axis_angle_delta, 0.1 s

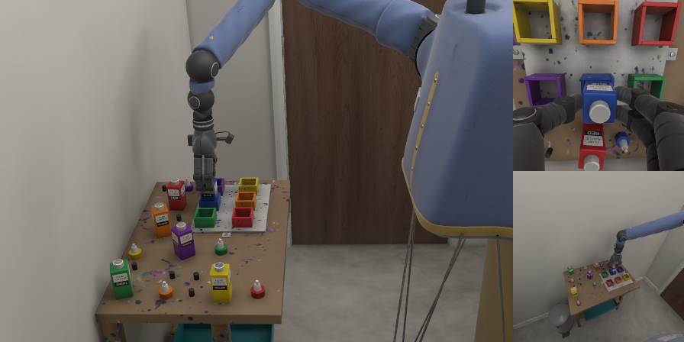R 722 -241 90, 1 5 -100, 6 100 5, 37, tips 0 -30 175, 15 30 178, -15 30 178. Base. Camera 412 1325 946, 9 -88 -46, -100 -7 -6

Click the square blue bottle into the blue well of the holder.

position: -0.1 0.0 -1.3; rotation: 0.13 0.26 -0.96 0.9; gripper: 2.1; thumb: 0.0 3.2 -1.3; index: 0.0 -2.7 -0.9; middle: 0.0 -2.8 -0.9
